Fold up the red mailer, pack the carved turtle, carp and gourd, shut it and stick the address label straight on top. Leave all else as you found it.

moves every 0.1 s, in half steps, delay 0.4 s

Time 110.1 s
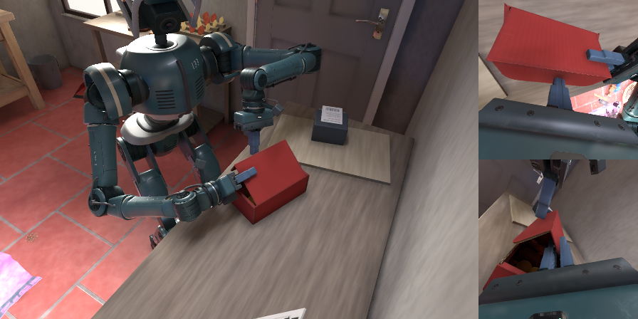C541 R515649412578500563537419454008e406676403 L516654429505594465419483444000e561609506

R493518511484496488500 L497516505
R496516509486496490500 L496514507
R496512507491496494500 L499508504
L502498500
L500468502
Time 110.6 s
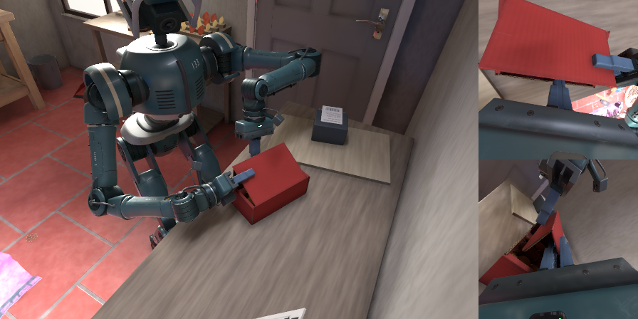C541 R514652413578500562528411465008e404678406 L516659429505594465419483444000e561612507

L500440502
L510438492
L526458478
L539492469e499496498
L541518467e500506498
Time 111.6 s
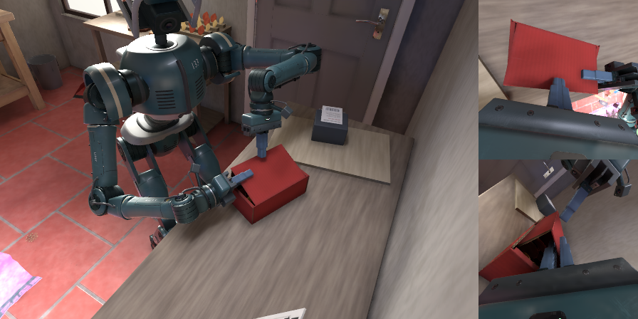C541 R513653414578500563524408470008e404679407 L523651424505594465419483444000e561608507

hold
R500500500501500502510
R502498500
hold
R497498497
R478498482
R457498465
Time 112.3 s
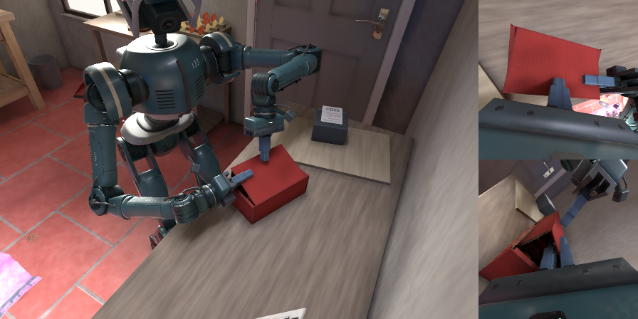C541 R513653414578500563525408470018e404678406 L523651424505594465419483444000e561609507

R447500456
R447500456498498500482 L500506502
R452500459491498504500 L497520503
R460502463483498510500 L494538507502502500500
R474500471476498515500 L494548507500504500500
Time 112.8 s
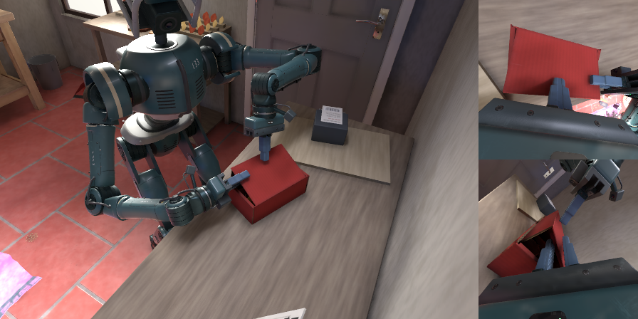C541 R507653409578500563525408469018e399677405 L523651424505594465419483444000e561608507

R491500479470498519500 L497546505
R501498482468496521500 L497534503500502500500
R503494480468496519500 L500520502
R504494483468498519500 L500516500
R506492483467498518500 L500514500
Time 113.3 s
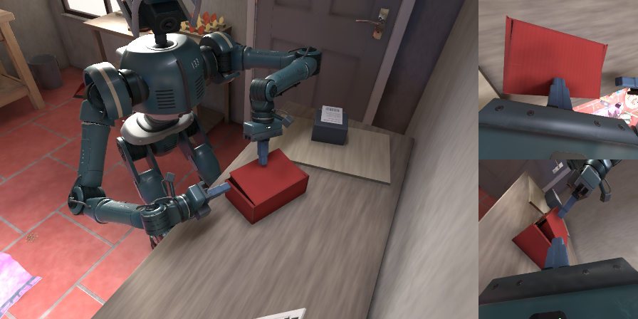C541 R497653399576519563535407486000e393670398 L522660426504594465418483445000e561613508

R507492481467496518500 L500512500
R507492481468496521500
R507492481468498521500
R507492481468498519500 L500508500
R505492479468496519500 L500492502
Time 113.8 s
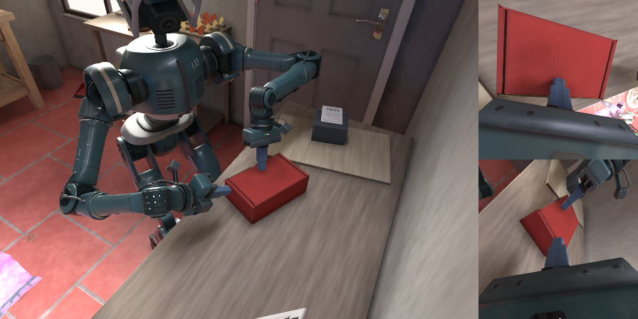C541 R498651395568550554550415515000e398658388 L522663426504593465418483446000e561614508

R505490479468496519500 L500468502
R507488481468498519500 L500436500
R504488483468498519500 L499420498
R505488481468496519500 L498444500
R505488479468496519500 L500478500
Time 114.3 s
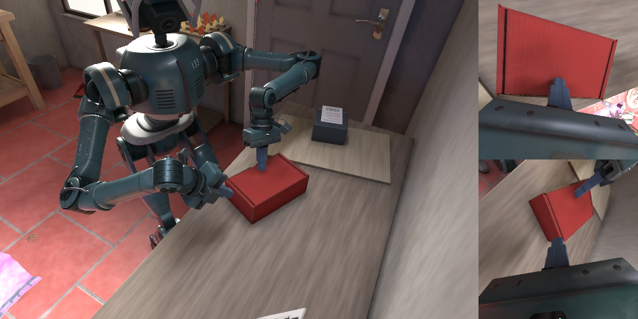C541 R500649390554575537564434540000e406646383 L522660426504594465418483445000e561613508

R505488479467498518500 L502496500
R505488481469498517500
R503490488481498512500
hold
hold
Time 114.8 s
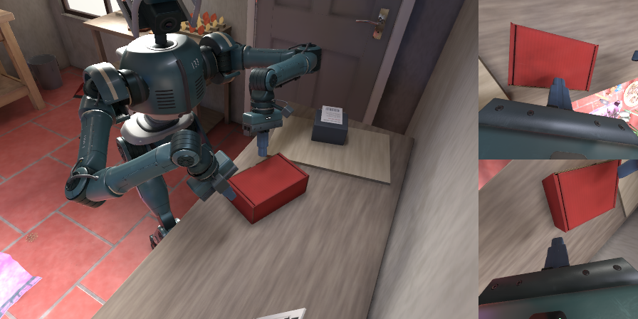C541 R501646385541590516571458556000e415635380 L522649426504594465418483445000e561608507

hold
hold
B499502499
B496506495
B491513489
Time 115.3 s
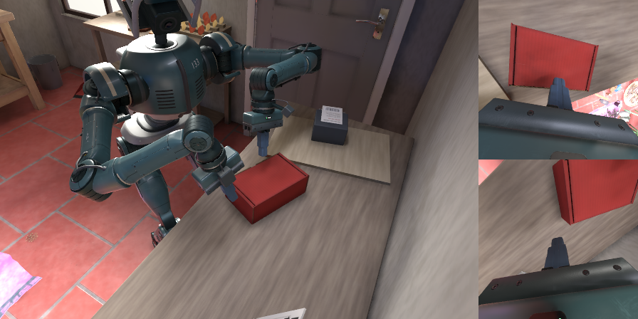C541 R502645383534594505573470561000e417632380 L522649426504594465418483445000e561608507

R500500502 B486521482
B482527478
B479531474
L500500500 B478533473
B477534472
B478533472
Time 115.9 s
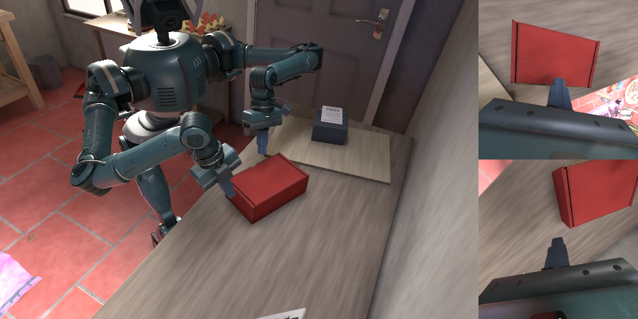C541 R499645389535594504576470558000e414632391 L521649432502594465415483449000e563608511

B480531474
B483527478
B486521483
B490514488
B495507493
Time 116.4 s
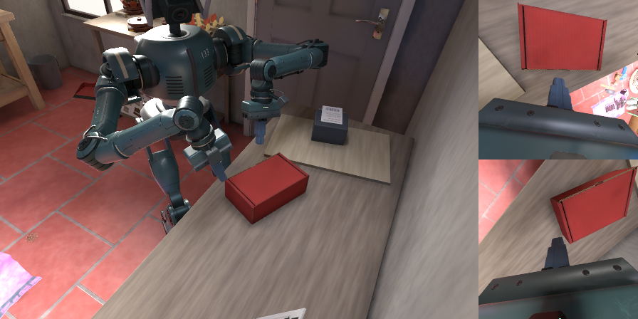C541 R493645403535594500581470550000e409632414 L519649443499594465411483458000e570608518

hold
hold
hold
hold
L503500503498498501524
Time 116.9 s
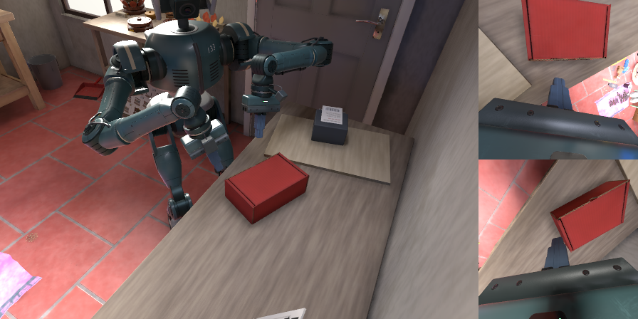C541 R491645410535594498583470546000e408632423 L519649448497594465409483462000e573608520

L525506515491492504500
L547512528482488508500
L559512537476484513500
L558510539474484514500
L556508539476484513500
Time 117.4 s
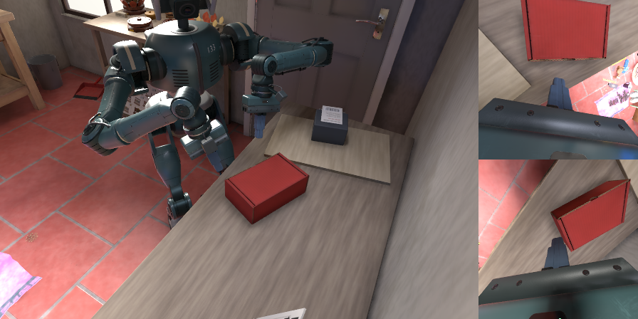C541 R491645409535594499583470546000e408632423 L521649449497593462410481460011e574609524

L558506539478484515500
L558504541477486517500
L555502543477488517500
L555500545477488517500
L557500545477486517500
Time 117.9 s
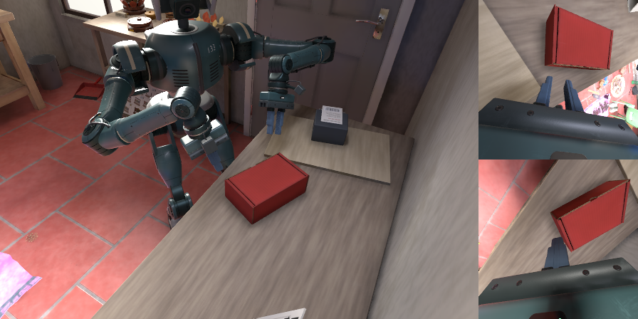C541 R491645409535594499583470546000e408632423 L537652460493581442420461454024e582617553

L556498547479488519500
L554496549478490521500
L555494551478490521500
L557494553478490521500
L556492555478492521500e448498576
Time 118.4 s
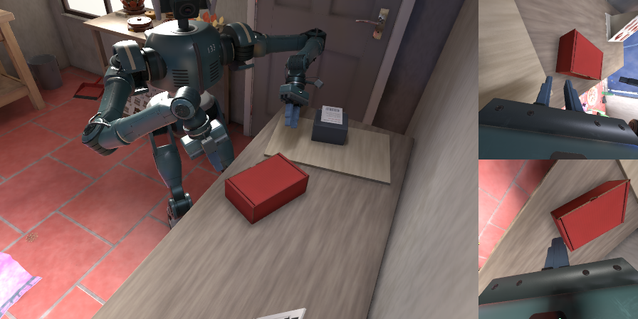C541 R491645410535594499583470546000e408632423 L552652472489566425434439456024e576618586

L556490555480492524500
L554486557480494524500
L551488558480496522500e451542546
L548488555480496522500e454572536
L543488550483498520500e459588523
